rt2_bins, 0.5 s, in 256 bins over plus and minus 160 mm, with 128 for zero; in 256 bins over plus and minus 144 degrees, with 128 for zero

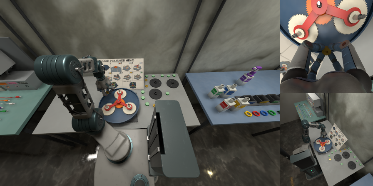R 216 -403 126, 1 0 -100, 100 5 1, 23, tips 0 -21 156, 22 0 157, 0 21 157, -20 0 156. Base. Head -90 52. Camera -60 88 743, 0 -62 -79, -100 0 0

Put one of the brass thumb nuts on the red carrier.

0 69 168 142 128 128 160 242 128 128 128 128 128 128 129 128 128 128 128 128 128 128 128 128 128
